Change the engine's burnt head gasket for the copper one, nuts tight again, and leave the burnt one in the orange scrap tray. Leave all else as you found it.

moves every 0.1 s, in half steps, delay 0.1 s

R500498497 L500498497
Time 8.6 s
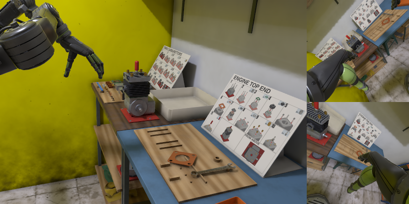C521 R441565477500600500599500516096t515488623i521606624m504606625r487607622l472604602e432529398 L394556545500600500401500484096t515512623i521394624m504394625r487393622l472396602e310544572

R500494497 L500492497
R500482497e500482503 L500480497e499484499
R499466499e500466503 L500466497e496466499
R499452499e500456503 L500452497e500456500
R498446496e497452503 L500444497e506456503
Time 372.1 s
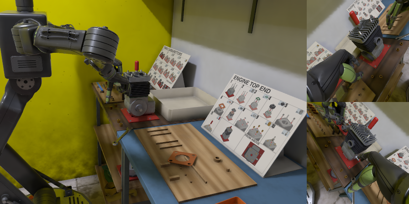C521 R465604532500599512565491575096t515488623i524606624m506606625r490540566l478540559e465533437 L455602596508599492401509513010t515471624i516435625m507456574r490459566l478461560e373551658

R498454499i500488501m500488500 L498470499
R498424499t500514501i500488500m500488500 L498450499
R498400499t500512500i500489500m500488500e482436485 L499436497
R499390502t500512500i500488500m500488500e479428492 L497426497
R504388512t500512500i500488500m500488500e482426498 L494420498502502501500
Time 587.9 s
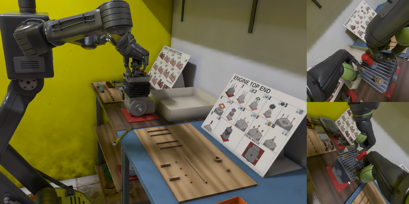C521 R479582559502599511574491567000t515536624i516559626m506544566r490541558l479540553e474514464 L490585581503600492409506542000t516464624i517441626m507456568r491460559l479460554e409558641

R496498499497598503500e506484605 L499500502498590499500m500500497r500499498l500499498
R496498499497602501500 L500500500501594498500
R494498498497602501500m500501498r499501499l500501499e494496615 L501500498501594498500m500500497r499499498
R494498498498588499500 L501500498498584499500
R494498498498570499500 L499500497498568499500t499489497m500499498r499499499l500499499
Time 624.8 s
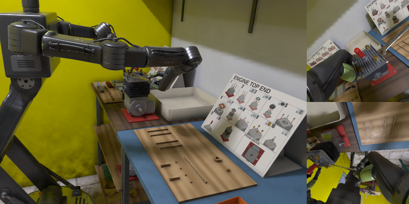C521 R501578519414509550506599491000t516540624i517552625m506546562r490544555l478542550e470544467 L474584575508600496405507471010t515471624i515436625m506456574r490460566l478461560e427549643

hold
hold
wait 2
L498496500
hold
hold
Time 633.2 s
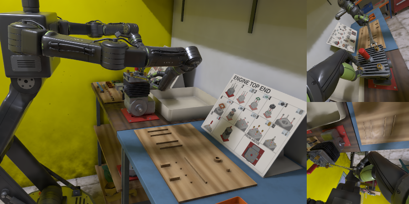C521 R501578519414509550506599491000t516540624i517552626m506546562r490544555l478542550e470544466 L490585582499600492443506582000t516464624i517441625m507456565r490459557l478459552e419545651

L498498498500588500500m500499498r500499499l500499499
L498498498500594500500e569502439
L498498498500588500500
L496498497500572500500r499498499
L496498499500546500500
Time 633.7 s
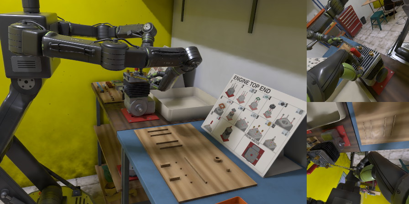C521 R501578519414509550506599491000t516540624i517552626m506546562r490544555l478542550e470545466 L491585581493600495518507598001t517465624i517441625m507455563r490458556l478458551e434546637

R494496499
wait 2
Lt498490497i501512496
Lt499495499i500505499
Lt500501500i500499500
Lt500503500i500497500
Lt500505500i500496500
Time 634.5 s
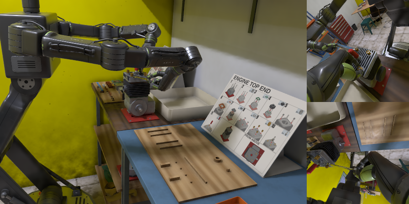C521 R501578519414509550506599491000t516540624i517552626m506546562r490544555l478542550e470544466 L490585581492600495525507597003t518466624i516440626m507455563r490457556l478458551e436546634

hold
Li500497500m500500501r500501501l500500501
Lt499501500m500500504r500502504l500502504
Lt498501500m500501504l501503504
L498486498m500501507r500501506l501501503
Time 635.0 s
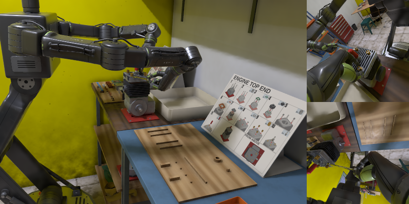C521 R501578519414509550506599491000t516540624i517552626m506546562r490544555l478542550e470545466 L490585581492600495525507597010t517470624i516436626m507456565r490459558l478459553e436546634

L500468498i499500500m500500505l500500502
L519466487500488498500m499499504l500500502
L541474473500474498500m499500502r500500502
L543482453500464500500m500500502r500500502l501500502
L529488436500460500500m500500502r500500502e511492484
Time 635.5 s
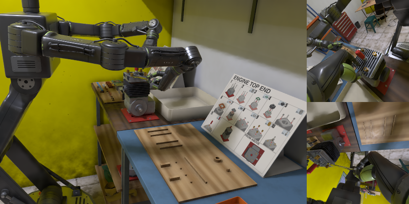C521 R501578519414509550506599491000t516540624i517552626m506546562r490544555l478542550e470545466 L497579577493600494512506599010t516471624i515435626m506456571r490459563l478460557e439543630

L511492435500464498500m500500502r500500502l500500502e505490495
L497492447500474498500m500500502
L491496468498484500500r500501501
Ll501501501
L498500500
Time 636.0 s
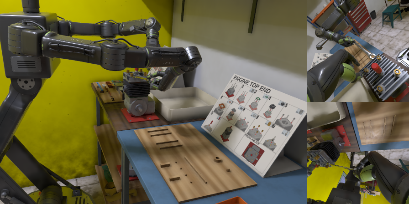C521 R501578519414509550506599491000t516540624i517552626m506546562r490544555l478542550e470545466 L499577564495600493488507599010t516471624i515435626m506456574r490460566l478460559e439542630

hold
hold
hold
hold
hold
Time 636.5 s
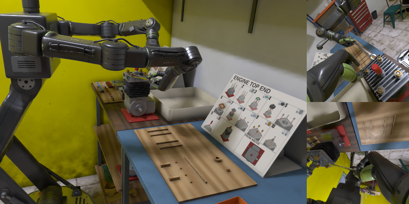C521 R501578519414509550506599491000t516540624i517552626m506546562r490544555l478542550e470545466 L500578564495600492488507599010t516471624i515435626m506456574r490460566l479461560e439542630

L496498501
hold
hold
L487512506502508500500
L478526510502514500500
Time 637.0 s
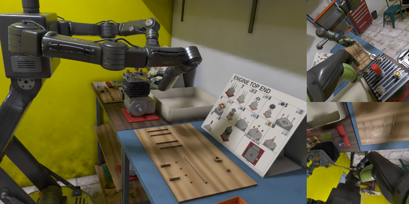C521 R501578519414509550506599491000t516540624i517552626m506546562r490544555l478542550e470545466 L498579564495600493490506599010t516471624i515435626m506456574r490460566l479461560e439542631

L483532507
L491528503
L496516501
L498502500500502498500
hold
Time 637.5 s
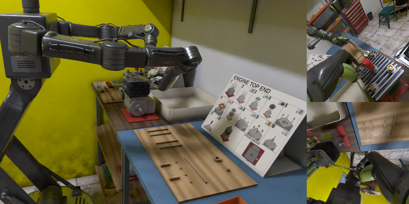C521 R501578519414509550506599491000t516540624i517552626m506546562r490544555l478542550e470545466 L496585565495600494494506600010t516471624i515435626m506456574r490460566l479461560e438546632

L498498500500500500500
Lt499495500i501506500
L496498499
Li501507500
Lt500496500i500501499
Lt500496500
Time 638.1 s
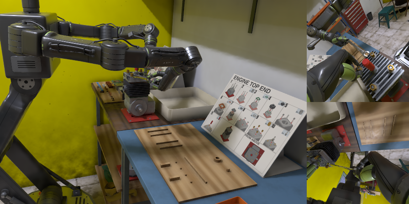C521 R501578519414509550506599491000t516540624i517552626m506546562r490544555l478542550e470545466 L496585565495600494495506600003t515466624i516440626m506456574r490460566l479461560e438546632

Lt500498500
Lt500497499i501508499m500500499
Lt501493497i502513497m500500497r500500497l500499498
Lt501489496i502517495l501500497
Lm500500497r500500497l501500497
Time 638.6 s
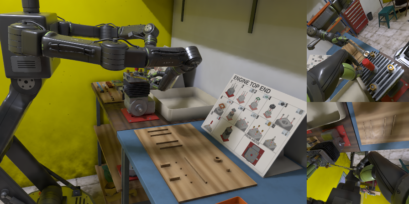C521 R501578519414509550506599491000t516540624i517552626m506546562r490544555l478542550e470545466 L496585565495600494495506600001t515465624i516441626m506456572r490460565l479461558e438546632

L498498502500504500500t501488496m500500497r500500497l501499497
L498498502500518500500m500500497r500500497l501500498
L498498502500538500500m500500497r500500497l500500498
L500498502500568500500m500500497r500500497l500500498
L500498500500590500500e556476390
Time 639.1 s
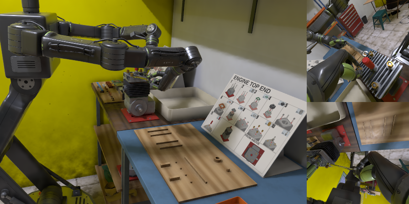C521 R501578519414509550506599491000t516540624i517552626m506546562r490544555l478542550e470545466 L496585565493600495516506598000t515464624i516441626m507456568r490460560l479461554e443546623

L498498500500588500500i503515495m500500497r500499497l500499498
L496496499500570500500
L496496501502540500500m500500497l500499498
hold
Lm500499498r500499499l500499499
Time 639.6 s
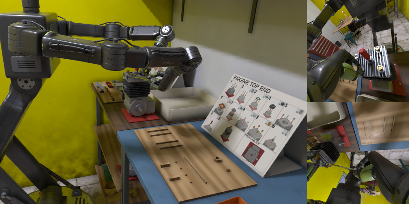C521 R501578518414509550505599491000t516540624i517552626m506546562r490544555l478542550e470544466 L497585565490600499569507572001t516464624i517441626m507456564r490460557l478459552e451541603

hold
Lt500491497i501511496
Lt500497499i500504499m500501500
L495498503500494498500t500501500i500499500m500501501r500501501l500501500
L495498503500482498500t500503500i500497500
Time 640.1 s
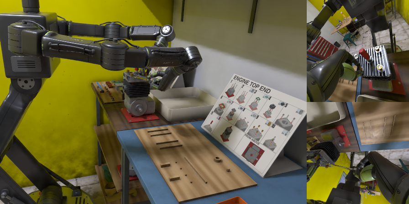C521 R501578519414509550506599491000t516540624i517552626m506546562r490544555l478542550e470544466 L496585565491600500569507572002t515465624i516441626m507455563r490459556l478458551e450541604

L495498503500464500500t500504500i500496500
L495498503500436500500e472516580
L495500503498412500500i500497500l500500501
L495498503498400498500i499499499m500499504r500500502l500500503
L493496503498402498500m500501504r500499505l501501503e441508595
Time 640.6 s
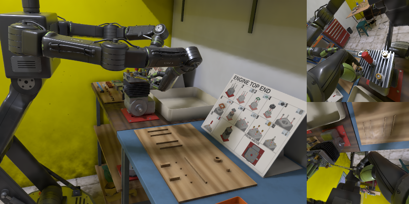C521 R501578519414509550505599491000t516540624i517552626m506546562r490544555l478542550e470545466 L497585565493600496520505598008t515469624i516436626m507456564r490460557l478459552e441546627

L494496501498414500500m500501504r500500504l501501505
L496496497498434500500t500501500i500501500m500500502
L498498498498462500500m500500502r500500502l500500503
Li500501500m500500502
Lr500500502l500500502
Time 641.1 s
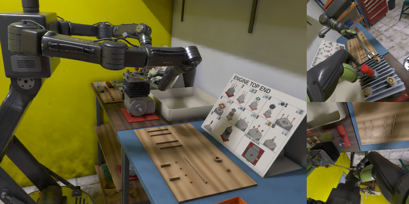C521 R501578519414509550506599491000t516540624i517552626m506546562r490544555l478542550e470544466 L496585565497600492461506592008t515470624i516436625m507456569r491460562l478460557e432545639

Lm499500502r500500502
L496496499t500496500i500505500m499500505r500500503l501501502
L496496499500506498500
L498498500500510498500i500505500
L498500500500508500500t500497500i500501499
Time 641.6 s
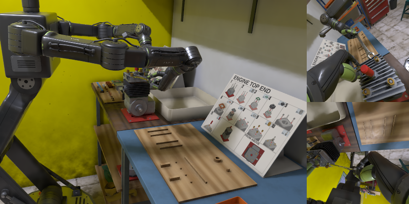C521 R501578519414509550506599491000t516540624i517552626m506546562r490544555l478542550e470544466 L496584565498600492464507593004t515467624i515439626m506457574r491460566l479461560e432545638

L498498500500506500500t500497500
L498498502500518500500t500497500
L498498502500536500500t500499499i501504499m500500499e523502472
L498498500500564500500t500495498i501510498m500500497r499500498l500499498
L498498498502584500500t500491497i502515496r500500497l500500497
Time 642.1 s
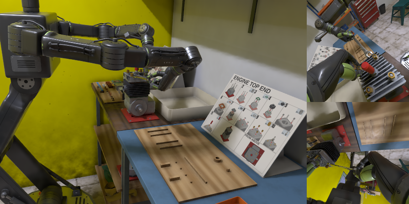C521 R501578519414509550506599491000t516540624i517552626m506546562r490544555l478542550e470544466 L497585566496600493485506599002t515464624i516438625m506456574r491460566l479461560e437546632

L496500497502582500500t501490497m500500497l501500497
L496498499500566500500m500500497r500500497l501500497
L496498501500536500500t500489496m500500497r500500497
L494498501500512500500m500500497l500500498
L493498503t499488496i502512496m500500497r500500497l500500498
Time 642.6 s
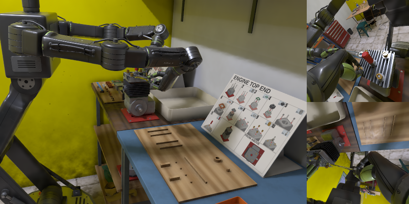C521 R501578518414509550506599491000t516540624i517552626m506546562r490544555l478542550e470544466 L497585565492600496540507591001t517464624i516441625m506456569r490460561l479461555e446544617

hold
Lm500500497r500499497l500499498
Lt500494498i501507498m500500499r500500499l500500499
Lt500499500i500501500m500500501r500500501l500500501
Lt500502500i500498500
Lt500504500i500496500
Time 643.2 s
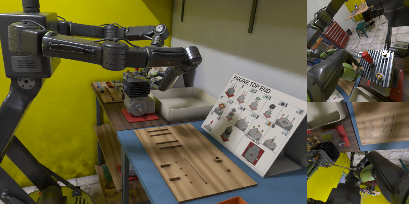C521 R501578519414509550506599491000t516540624i517552626m506546562r490544555l478542550e470544466 L496585565492600496540507591003t516466624i515439626m506456567r491460559l479461554e446544617

Lt500504500
L498500502t500502500i499497500
Lt500502500m500500502r500500502l500500502
L498498500m500501504r500501503l500501504
Lt499502500
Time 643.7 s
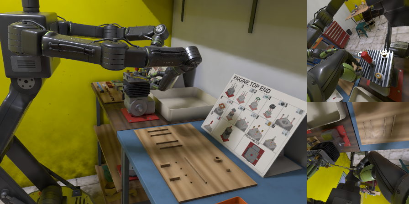C521 R501578519414509550506599491000t516540624i517552626m506546562r490544555l478542550e470544466 L496585565492600496540507591009t516469624i515436626m506456570r491460562l479461556e446545617

Lm500501503r500500502l500500502
L496488501m500500502r500500502l500500502e503490496
L496472501m500500502e505476497
L498452510500492500500m500499502r499500502e501474504
L504436525500476500500
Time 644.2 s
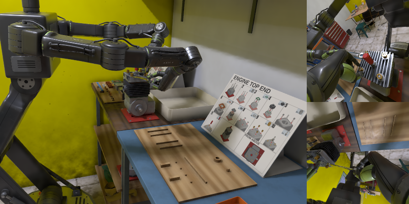C521 R501578519414509550506599491000t516540624i517552626m506546562r490544555l478542550e470545466 L497580566492600496538507592010t515471624i515435626m506457573r490460565l478461559e446541618

L497428538500460498500
L478432547502444498500r500499501
L453446547502434500500
L432468539502432500500e412490607
L417482532504430501500e402486599
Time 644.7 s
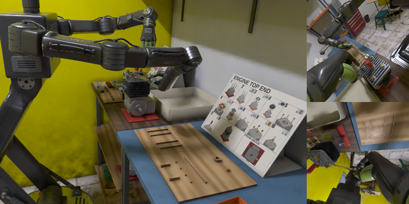C521 R501578519414509550505599491000t516540624i517552626m506546562r490544555l478542550e470544466 L489564577496600495486504599010t515471624i515435626m506456574r490460566l478461560e430536642

L411486531504428501500e396482585
L409486531504428501500
L407484531504428501500
L408486529504428501500
L412488529504428501500
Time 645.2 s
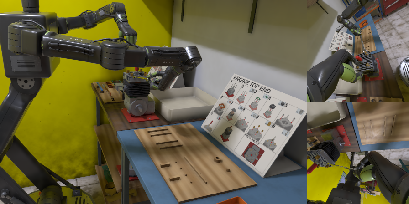C521 R501578519414509550506599491000t516540624i517552626m506546562r490544555l478542550e470544466 L465560586500600497426501568010t515471624i515435626m506456574r490460566l478461560e401531661

L418488526504432501500
L431488521504444503500
L451492516502460502500
L477496506502480502500
hold
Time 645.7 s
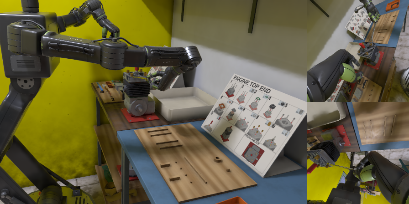C521 R501578519414509550506599491000t516540624i517552626m506546562r490544555l478542550e470544467 L450558592500600499404501529010t515471624i515435626m506456574r490460566l478461560e389528664

hold
hold
L496498499500500500500
hold
hold
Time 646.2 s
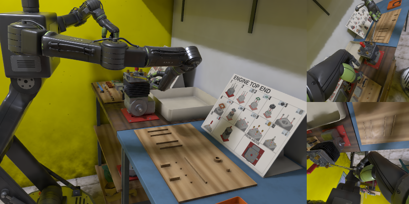C521 R501578519414509550506599491000t516540624i517552626m506546562r490544555l478542550e470544467 L450558592500600500404500529010t515471624i515435626m506456574r490460566l478461560e389528664

L498498498
hold
L499498496
L499498494
hold
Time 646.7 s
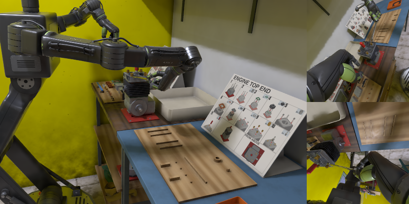C521 R501578519414509550506599491000t516540624i517552626m506546562r490544555l478542550e470544467 L450558592500600500404500529010t515471624i515435626m506456574r490460566l478461560e390528664

hold
R503490496502506502500
R509484495503512505500
R516494499507520509500
R520510503510528514500
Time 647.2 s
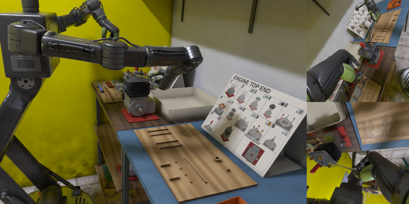C521 R504576519419505558501600493000t516540624i517552626m506546562r490544555l478542550e470545467 L450558592500600500404500529010t515471624i515435626m506456574r490460566l478461560e390528664

R515518509508526512500
R508516512507518507500t502518493i502485494
R501506508503510505500t502521491i503482492m500499501
R498500502t502525489i503479490
Rt503528487i505477489
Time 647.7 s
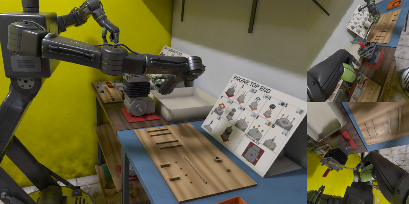C521 R507580522428496569493600498000t517539624i517551625m506545563r490544555l478542550e470549467 L450558591500600500404500529010t515471624i515435626m506456574r490460566l478461560e390528664

Rt503531484i505475487
Rt503534482i505473485
hold
Rt503533482
hold
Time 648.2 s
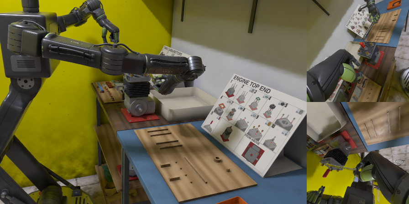C521 R507580522428496569493600498000t517540624i517550625m506545563r490544555l478542550e470549467 L450558592500600500404500529010t515471624i515435626m506456574r490460566l478461560e390528664

hold
R494498497
hold
hold
hold
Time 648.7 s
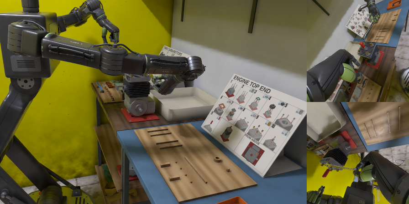C521 R507580522428496569493600498000t517540624i517550625m506545563r490544555l478542550e470549467 L450558591500600500404500529010t515471624i515435626m506456574r490460566l478461560e390528664

R496496501497494491500t504539475i507467479
R495496503495488485500t504541474i507465478e505480509
R495496503496490489500i507465477
Ri508465477
hold
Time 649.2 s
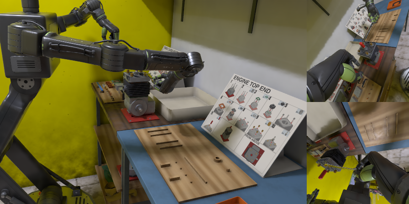C521 R506580522424504565501600495000t517541624i517550625m506545563r490544555l478542550e470546468 L450558592500600500404500529010t515471624i515435626m506456574r490460566l478461560e390528664

hold
R494502501
R493508507
R492506511
R490500512
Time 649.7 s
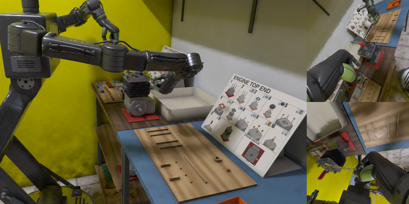C521 R506581524424504565501600495000t517541624i517550625m506545563r490544555l478542550e470547468 L450558591500600500404500529010t515471624i515435626m506456574r490460566l478461560e390528664

R490498512
R489498514
R488498520
R488496524
hold
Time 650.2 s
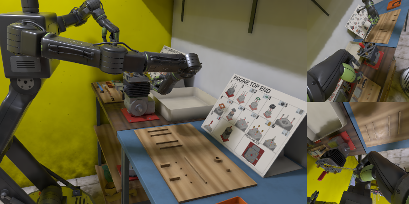C521 R505582524424504565501600494000t517541624i517550624m506545563r490544555l478542550e470547466 L450558590500600500404500529010t515471624i515435626m506456574r490460566l478461560e390528663

R490496525t505539476i509462474
hold
hold
hold
R493494519
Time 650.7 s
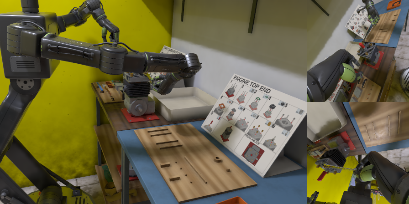C521 R505582524424504565501600494000t517541624i517550624m506545563r490544555l478542550e470547466 L450558590500600500404500529010t515471624i515435626m506456574r490460566l478461560e389529664

R496494511
R499494506
R500496500 L497498504
R501496496
R499496492
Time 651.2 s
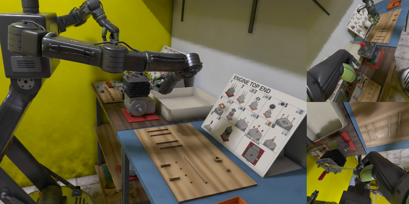C521 R506581524424504565501600495000t517541624i517550625m506545563r490544555l478542550e470547468 L450558592500600500404500529010t515471624i515435626m506456574r490460566l478461560e389528664

hold
R497498493
hold
hold
hold
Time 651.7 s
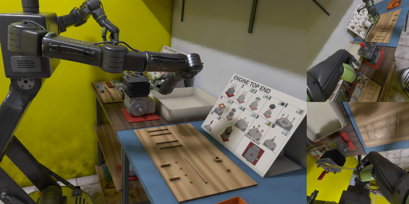C521 R506581523424504565501600495000t517540624i517550625m506545563r490544555l478542550e470547468 L450558592500600500404500529010t515471624i515435626m506456574r490460566l478461560e390528664

hold
R492498497502504500500
R487498496502510500500
R483498493500510500500
R483496493500510500500
R489496496
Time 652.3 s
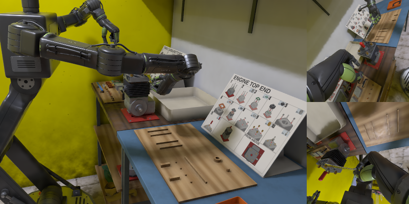C521 R504582522428504569500600495000t517540624i517550625m506545563r490544555l478542550e468549457 L450558592500600500404500529010t515471624i515435626m506456574r490460566l478461560e390528664

hold
hold
hold
hold
hold
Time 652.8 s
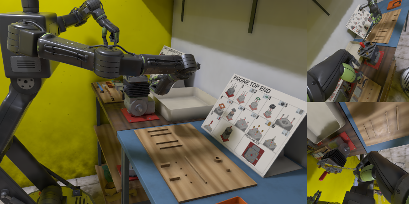C521 R503581522429503570500600495000t517540624i517550625m506545563r490544555l478542550e467549456 L450558592500600500404500529010t515471624i515435626m506456574r490460566l478461560e390528664

R496498501
R493498505
R493498507
R493498505
R495498505
R497498508
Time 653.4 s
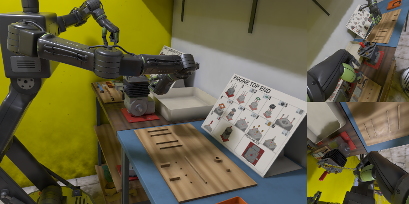C521 R502582523429503571500600495000t517540624i517550624m506545563r490544555l478542550e467549456 L450558591500600500404500529010t515471624i515435626m506456574r490460566l478461560e390528664

R496498510
R496496510
R496496510
hold
hold
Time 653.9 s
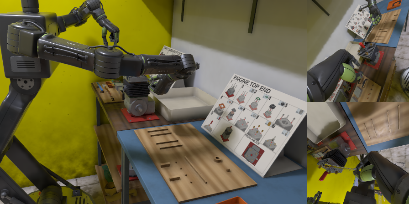C521 R503582524429503571500600495000t517540624i517550624m506545563r490544555l478542550e467549457 L450558591500600500404500529010t515471624i515435626m506456574r490460566l478461560e390528664

R498496512501500494500
R500494514501500492500
R500492514503498492500
R499494516501498492500
R497496516501500494500
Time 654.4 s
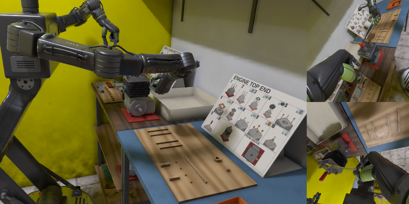C521 R504581524429507570505600495000t517540624i517550624m506545563r490544555l478542550e467548457 L450558591500600500404500529010t515471624i515435626m506456574r490460566l478461560e390528664

R495496517
Rt503539476i509462473
R494494521502498500500
hold
hold
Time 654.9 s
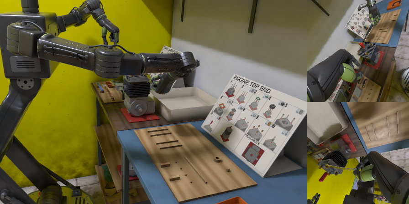C521 R504581524429507570506600496000t517540624i517550624m506545563r490544555l478542550e468548457 L450558591500600500404500529010t515471624i515435626m506456574r490460566l478461560e390528664

hold
R494496511502498498500
R495496503502496498500
R494498497e502492500
R495496493e501492496
R495496491500500500500
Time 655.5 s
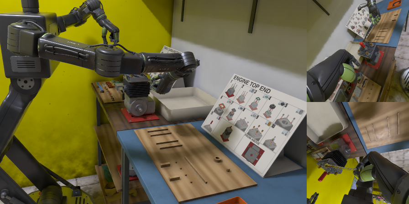C521 R504582524427508568507600496000t517540624i517550624m506545563r490544555l478542550e468547457 L450558592500600500404500529010t515471624i515435626m506456574r490460566l478461560e389528664

R495498491
hold
hold
hold
hold
